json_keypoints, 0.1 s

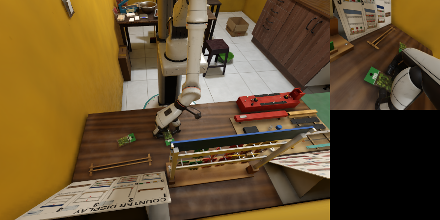R 557 -131 -1, 17 3 -99, 18 -98 0, 26, tips 23 33 155, 24 98 157, 9 62 105, -14 57 93, -30 56 84. Base. Camera 940 -200 743, -60 9 -79, 13 99 1
{"arm": {"points": [536.7, -134.0, 116.8, 552.6, -108.3, -1.5, 560.7, -153.1, -1.4], "thumb": [23.2, 33.1, 154.9], "index": [23.5, 98.3, 156.7], "middle": [9.0, 61.7, 105.0], "ring": [-14.0, 56.9, 93.4], "little": [-30.1, 55.9, 84.0]}, "base": [0.0, 0.0, 0.000]}

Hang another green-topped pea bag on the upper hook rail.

{"arm": {"points": [536.4, -134.5, 116.2, 552.8, -110.9, -2.1, 560.1, -151.5, -2.0], "thumb": [23.2, 36.1, 156.5], "index": [24.6, 93.2, 155.1], "middle": [9.0, 61.7, 101.0], "ring": [-14.0, 57.4, 89.9], "little": [-29.6, 55.9, 81.0]}, "base": [0.0, -0.1, 0.000]}
